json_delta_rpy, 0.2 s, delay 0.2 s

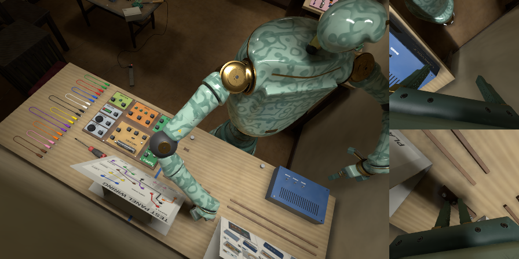R 409 -360 29, 0 1 -100, -32 95 0, 19. L 390 320 133, 0 0 -100, 0 100 0, 110. Base. Camera 464 -503 1034, -42 17 -89, 20 98 10

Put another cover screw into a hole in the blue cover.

{"right": {"position": {"x": 0.2, "y": 0.0, "z": -0.6}, "rotation": {"roll": 0.1, "pitch": 0.1, "yaw": 0.0}, "grip": 0.00}}
